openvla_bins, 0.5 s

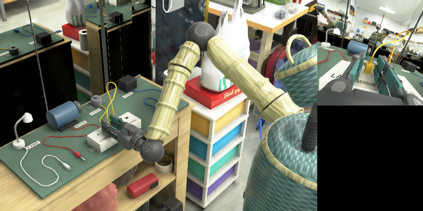R -191 72 1574, -72 -39 57, 69 -42 59, 32. Base. Camera 1059, 1 -82 -58

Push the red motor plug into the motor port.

139 134 94 84 155 89 74 128 128 128
